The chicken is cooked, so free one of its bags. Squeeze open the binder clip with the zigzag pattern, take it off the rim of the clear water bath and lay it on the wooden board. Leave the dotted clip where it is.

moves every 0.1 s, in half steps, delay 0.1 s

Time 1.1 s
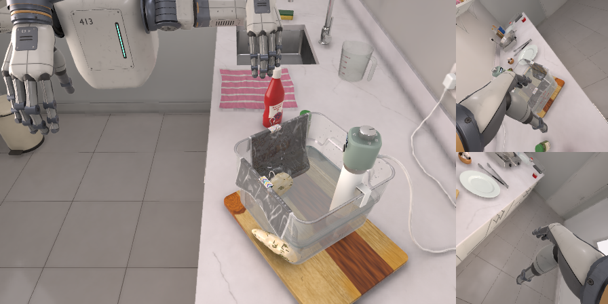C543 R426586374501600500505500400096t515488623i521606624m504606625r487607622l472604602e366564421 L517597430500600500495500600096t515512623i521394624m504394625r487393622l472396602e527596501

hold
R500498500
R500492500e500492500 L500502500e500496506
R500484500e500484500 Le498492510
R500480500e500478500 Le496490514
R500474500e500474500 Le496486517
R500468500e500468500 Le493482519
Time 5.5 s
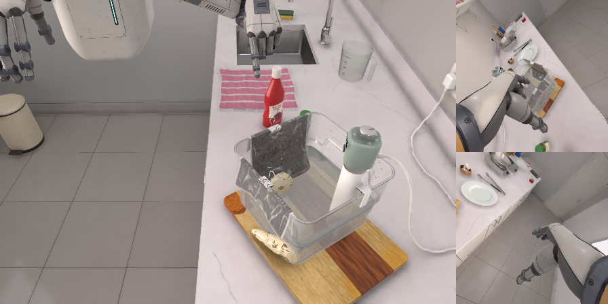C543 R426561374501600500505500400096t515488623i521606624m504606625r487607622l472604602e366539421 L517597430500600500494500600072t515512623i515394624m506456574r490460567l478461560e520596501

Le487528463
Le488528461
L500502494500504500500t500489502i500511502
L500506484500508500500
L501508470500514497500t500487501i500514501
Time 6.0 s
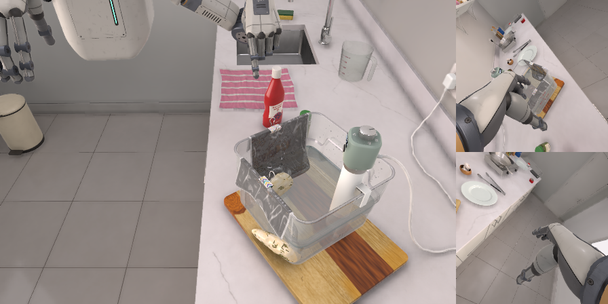C543 R426561374501600500505500400096t515488623i521606624m504606625r487607622l472604602e366539421 L517597429500600500496500600062t515506625i515402626m506456574r490460567l478461560e517603492

L501510452498522494500t500490500i500511500
L500514438495528494500t500491499i500510499
L500518429494532492500t500492499i500503499
L499518425494534492500t500497500i500503500
L499518425494534492500t500499500i500504500r500499499
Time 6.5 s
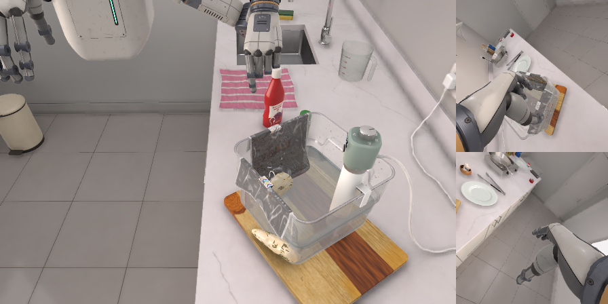C543 R426561374501600500505500400096t515488623i521606624m504606625r487607622l472604602e366539421 L518601414505600497520502598039t515491624i515416625m506456574r490460567l478461560e520598489

L499516425494534492500t500495500i500509500m500500498r500499498l501500499
L499518425494534492500t500498500i500502500m500501500r500500499
L501518426494534492500i500497500m500500501r500500501l501500500
L501518426494534492500m500500501r500500501l500500501
L499516425494534492500
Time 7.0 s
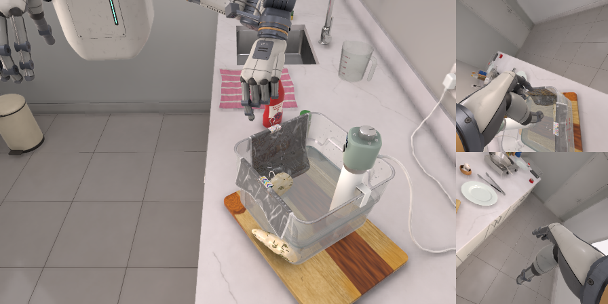C543 R426561374501600500505500400096t515488623i521606624m504606625r487607622l472604602e366539421 L518606394510599491549503587035t515488624i515419625m506457574r490460566l479461559e523589479

L498516423492534491500
L498518423492534491500
L498518426495534491500
L497518429495534491500
L498518436495530491500
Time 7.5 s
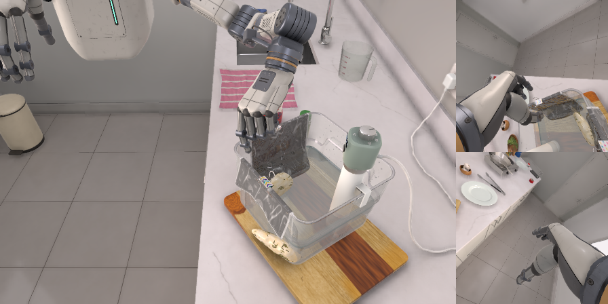C543 R426561374501600500505500400096t515488623i521606624m504606625r487607622l472604602e366539421 L519611374513598483574502568036t515488624i515418625m506456574r490460566l479461560e515588456

L500520450495524494500
L501518470497516497500
L501514486497510497500
hold
hold
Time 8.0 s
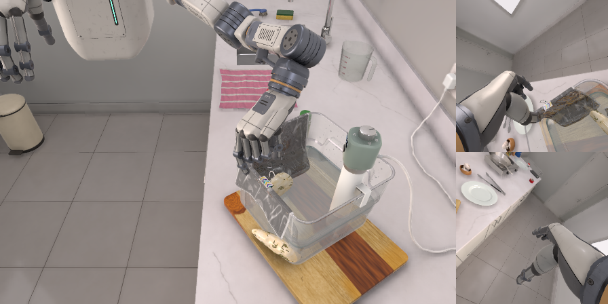C543 R426561374501600500506500400096t515488623i521606624m504606625r487607622l472604602e366539421 L519616364514597478584500554036t515488624i515418625m506456574r490460566l479461560e507582443

hold
L506506500t500495500i500505500
L513516500
L516528500500498500500t500495500i500505500
L516538500t500497500i500503500
L510536499500498500500t501488498i501511498m500500497r500500498l500500498
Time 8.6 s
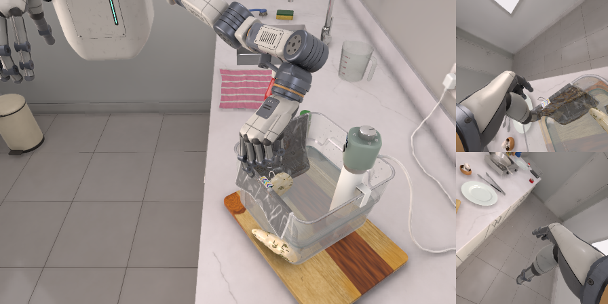C543 R426561374501600500506500400096t515488623i521606624m504606625r487607622l472604602e366539421 L521619364514596478584500555029t515484625i515423625m506456574r490460566l479461560e507582443

L504526499t500497500i500504500m500500499r500500499l500500499
Lt499502500i499498500m500500501r500500501l501500500
Li499495501r500500501
L500500500l500500501
Lt500501500
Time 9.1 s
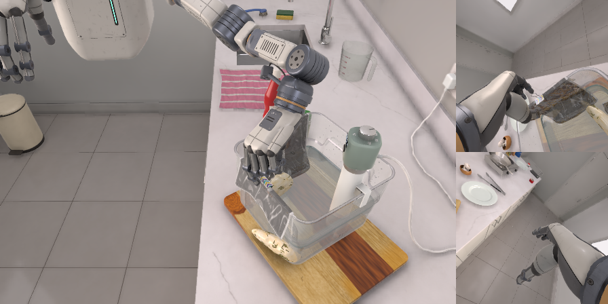C543 R426561374501600500506500400096t515488623i521606624m504606625r487607622l472604602e366539421 L522624364515596478583500555025t515481624i515425625m506456574r490460566l479461559e507583442

Lt500494500i500504500
Lt500495500
Lt500495500i500505500
Lt500496500i500505500
hold
Lt500496500i500505500
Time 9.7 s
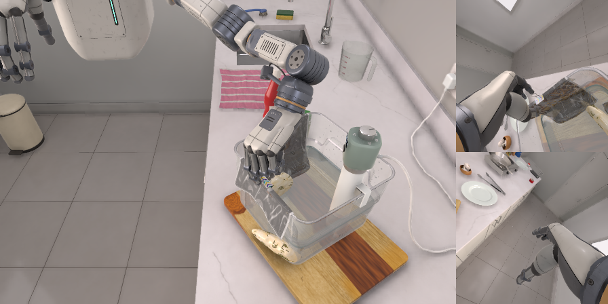C543 R426561374501600500506500400096t515488623i521606624m504606625r487607622l472604602e366539421 L522625364515596478583500555017t515476624i515430625m506456574r490460566l478461560e507583442

Lt500496500i499500500
hold
Lt500495499i501508498m500500499
Lt501482495i503522494m500500497r500500497l501500498
Lt503470488i505532487
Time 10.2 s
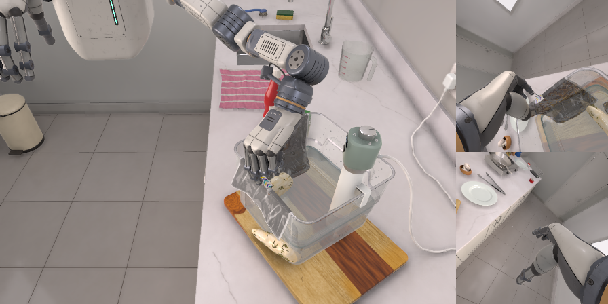C543 R426561374501600500506500400096t515488623i521606624m504606625r487607622l472604602e366539421 L522625364515596478583500555013t515473624i515432625m506456574r490460566l478461560e507583442

Lt504468486i506531486m500500497r500500497l501500497
Lt504471487i504527487m500500497r500500497
Lt503478491i502524489m500500497r500500497l501500498
Lt502488496i503516494m500500497r500500497l500500498
Lt501495499i501510497m500500497r500500497l500500498
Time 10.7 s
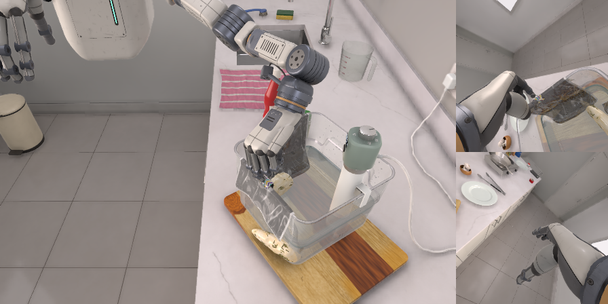C543 R426561374501600500506500400096t515488623i521606624m504606625r487607622l472604602e366539421 L522624364515596478583500555000t515462621i516440624m506456569r490460562l479461556e507583442

Lm500500497l500500498
Lt502491497m500500497r500499497l500499498
Lt503488496i501509497m500500497l500499498
hold
L500500500m500499498r500499499l500499498
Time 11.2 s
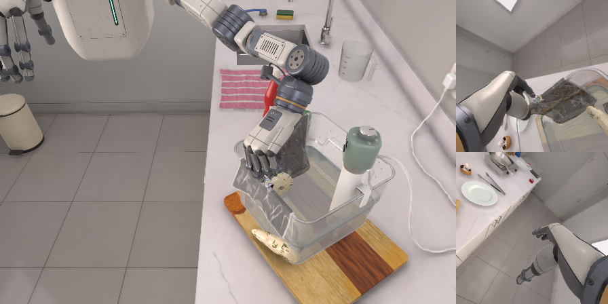C543 R426561374501600500506500400096t515488623i521606624m504606625r487607622l472604602e366539421 L522624364515596478583500555004t515468623i516440624m507456564r490459557l478460553e507583442

hold
hold
Lr499498499l500499500
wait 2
L500494500
L500486500
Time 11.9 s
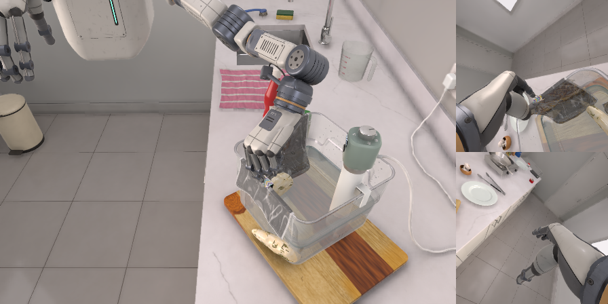C543 R426561374501600500506500400096t515488623i521606624m504606625r487607622l472604602e366539421 L522625364515596478583500555005t516467623i516440624m507455562r490457556l478458551e506583442

L501474502
L501468502
L501472502
L500482500t501484495i502514496
Lt502481493i503517494
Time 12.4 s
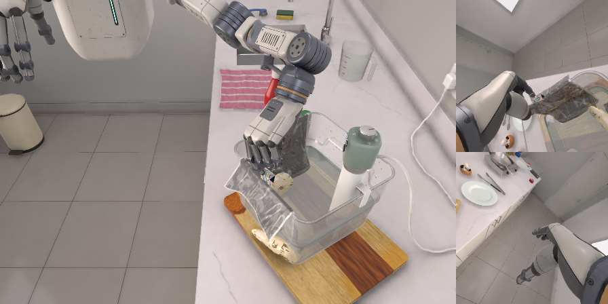C543 R426561374501600500506500400096t515488623i521606624m504606625r487607622l472604602e366539421 L522619365515596478583500555005t516468623i516439624m507455562r490457556l478458551e507581442

Lt502478491i504521492
Lt501486495i502513496m500499500
Lt501491497i501509497
hold
hold
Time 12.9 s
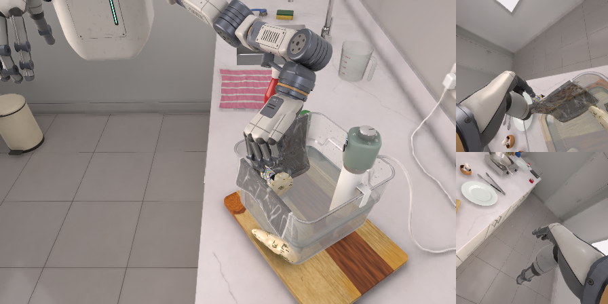C543 R426561374501600500506500400096t515488623i521606624m504606625r487607622l472604602e366539421 L522617364515596478583500555004t516467623i516439624m507455562r490457556l478458551e507580442

hold
hold
hold
L499498498
L493492498497498500500
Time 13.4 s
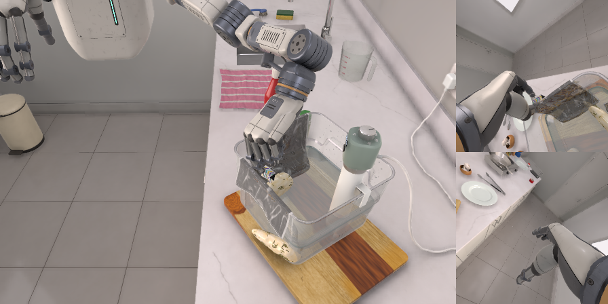C543 R426561374501600500506500400096t515488623i521606624m504606625r487607622l472604602e366539421 L522618364515596478583500555006t516468623i516438624m507454562r490457556l478458551e507580442

L485486497496494498500
L467490499492488496500
L449494499486482496500
L436506502482480497500
L427520507481476496500
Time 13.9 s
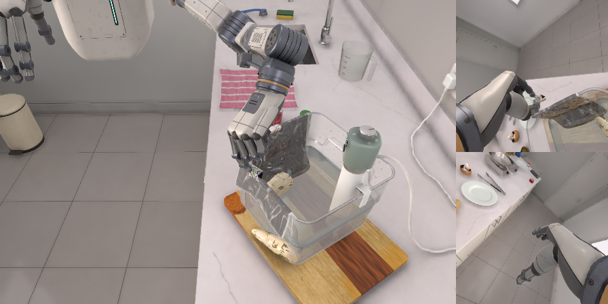C543 R426561374501600500506500400096t515488623i521606624m504606625r487607622l472604602e366539421 L514615363520594472577502563006t516468623i516438624m507454562r490457556l478458551e510589448

L424538512478474495500t501488497
L427554519475472495500t501486496i501512496
L440570528475472495500
L456580535475472495500t502482494i503516495
L475584539476472494500t502479492i503519493
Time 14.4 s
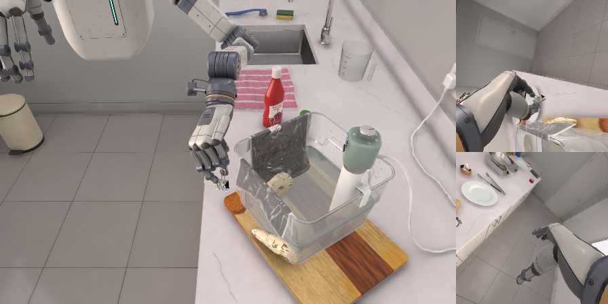C543 R426561374501600500506500400096t515488623i521606624m504606625r487607622l472604602e366539421 L496629368533585459560514579006t516467623i516438624m507454562r490457556l478458551e511605466

L491586542476472494500t503477491i504522492
L503588544475472492500t503475489i505524489
L514588548475470492500t503474488i505527487e405574583
L523582549478472492500e389564576
L529578549479472491500t502475489i505528487e380550562
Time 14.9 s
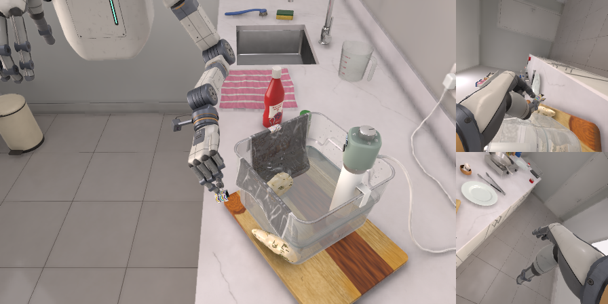C543 R426561374501600500506500400096t515488623i521606624m504606625r487607622l472604602e366539421 L496651379549573451540531586000t517462621i516441624m507454562r490457556l478458551e495624487

L529570544479474491500
L521556534484480493500
L515542527488486495500t501482492i503524489
L511530519492490496500t501486495i502520492
L505520512495492497500t500494499i500512496l500500499
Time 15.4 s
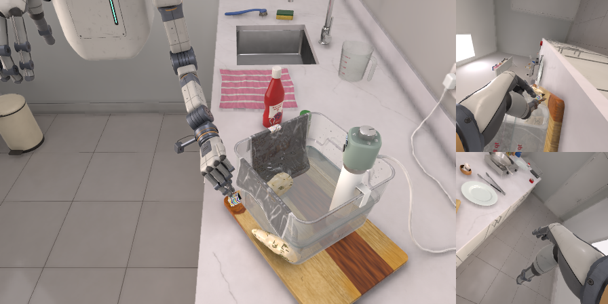C543 R426561374501600500506500400096t515488623i521606624m504606625r487607622l472604602e366539421 L502666389561562450526544586000t517461621i518440625m507454562r490457556l478458551e466633498

L506512508t501490497i501515494
Lt501483494i503518493l501500500
Lt503477490i504520491
Lt502474489i504523490
Lt503472487i504526487
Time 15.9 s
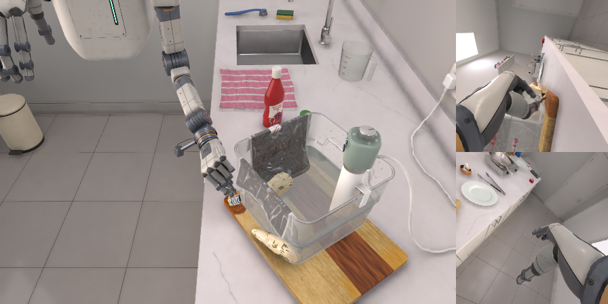C543 R426561374501600500506500400096t515488623i521606624m504606625r487607622l472604602e366539421 L503668390563560451524545586001t517464623i518441624m507454562r489457556l478458550e460633497

L502498499t502479491i501522490
Lt503484494i501519492
Lt503479491i502524489
L502504499t503479491
L502510499t502487495i500516494
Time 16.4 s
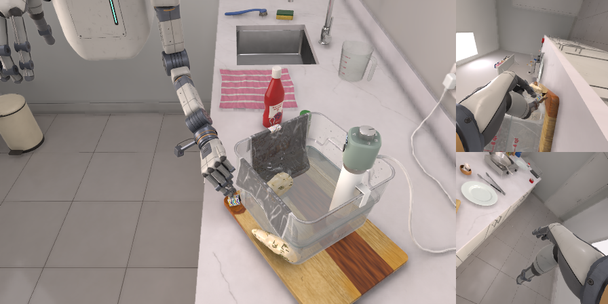C543 R426561374501600500505500400096t515488623i521606624m504606625r487607622l472604602e366539421 L503668390563560451524545586000t516463622i519441624m507454562r489457556l478458550e460633497

L500510500t502491497i499511496
Lt502489496i500513495
Lt503483494i502515494
Lt503478492i503518493
Lt503476490i504521491
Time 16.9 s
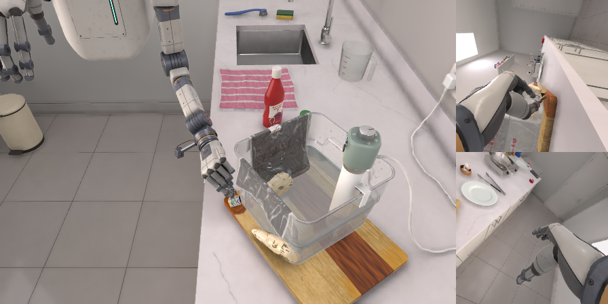C543 R426561374501600500506500400096t515488623i521606624m504606625r487607622l472604602e366539421 L503669390563560451524545586003t517466623i516441624m507454562r489457556l478458550e459633496

Lt503474488i505524489
Lt503474488i505526488
Lt502478491i504523490
Lt501493498i502509497
Lt500503501i499500500
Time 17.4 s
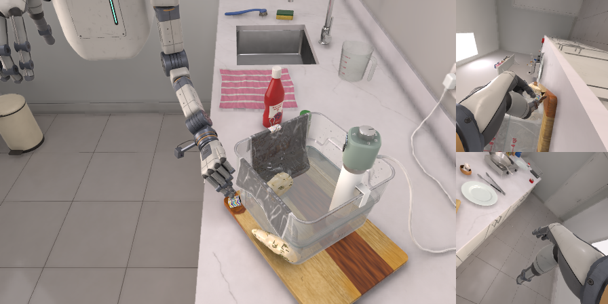C543 R426561374501600500506500400096t515488623i521606624m504606625r487607622l472604602e366539421 L503669390563560451524545586000t518462622i517440624m507454562r489457556l478458550e459633496

Lt500504500i499498500
Lt500502499i500497500
Lt499513499i500488499m500501505r500501502l500501501
Lt498517500i500484499m500502507r500502506l501502505
Lt498515501i499487500m500502507r500501504l500502504
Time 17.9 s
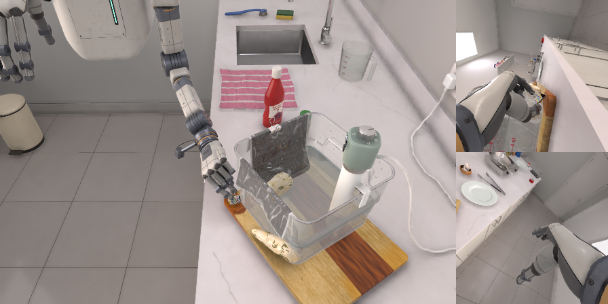C543 R426561374501600500506500400096t515488623i521606624m504606625r487607622l472604602e366539421 L503669390563560452524544586020t517477623i516427625m507455565r490458557l478458551e459633496

Lt499506501i500496501m500500506r501503504l501502505
Lt499500501m500500505r501502504l500501504
Li500502500l501500504
Lr500500502l500500502
Lr500500502
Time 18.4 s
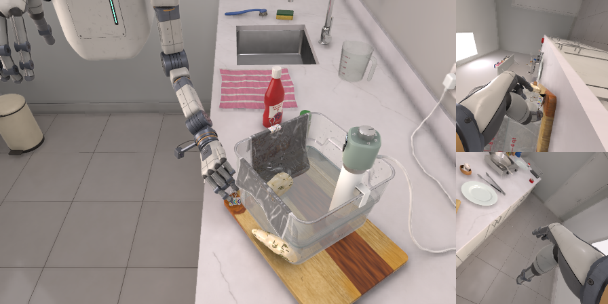C543 R426561374501600500506500400096t515488623i521606624m504606625r487607622l472604602e366539421 L503669390563560451524545586032t515486625i515420625m507457574r491461564l479461559e459633496

Lr499499501l500500501
Lr499499501
hold
hold
hold
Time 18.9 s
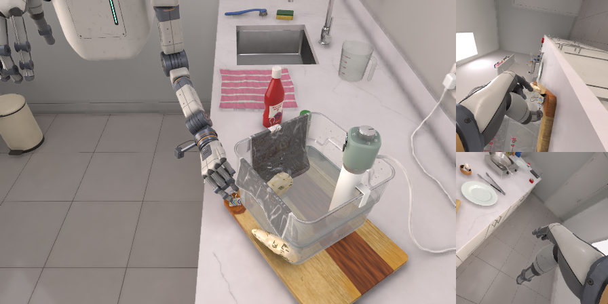C543 R426561374501600500506500400096t515488623i521606624m504606625r487607622l472604602e366539421 L503669390563560451524545586032t515486625i515421625m507457574r490460566l478461560e459633496

hold
hold
hold
L501500507
L499498514
